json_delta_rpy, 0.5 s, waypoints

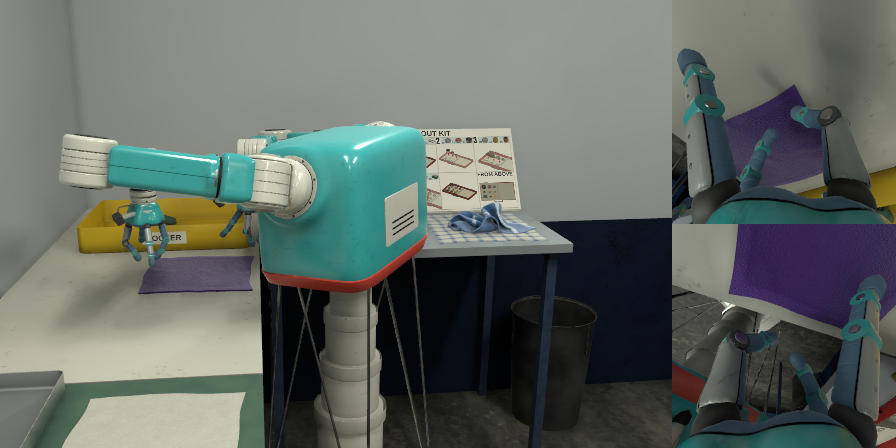R 262 -7 97, -1 0 -100, 12 -99 0, 24, tips 0 -19 123, 90 0 114, 0 19 123, -92 0 112. L 424 197 93, 0 1 -100, 66 75 1, 25, tips 0 19 123, 92 0 112, 0 -19 123, -96 0 108. Base. Camera -632 1341 573, 43 -86 -26, -89 -45 0

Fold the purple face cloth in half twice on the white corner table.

{"right": {"position": {"x": -9.5, "y": 68.3, "z": -16.8}, "rotation": {"roll": 0.2, "pitch": 0.1, "yaw": 6.3}, "grip": 0.20, "thumb": {"thumb_x": 0.0, "thumb_y": -0.1, "thumb_z": 0.0}, "index": {"index_x": 4.1, "index_y": 0.0, "index_z": -3.7}, "middle": {"middle_x": 0.0, "middle_y": 0.3, "middle_z": 0.1}, "ring": {"ring_x": -3.9, "ring_y": 0.0, "ring_z": -3.9}}, "left": {"position": {"x": 15.0, "y": -0.9, "z": -14.9}, "rotation": {"roll": 0.1, "pitch": -0.2, "yaw": 44.5}, "thumb": {"thumb_x": 0.0, "thumb_y": -0.4, "thumb_z": 0.1}, "index": {"index_x": 3.9, "index_y": 0.0, "index_z": -3.9}, "middle": {"middle_x": 0.0, "middle_y": -0.3, "middle_z": 0.1}, "ring": {"ring_x": -0.3, "ring_y": 0.0, "ring_z": -0.3}}}
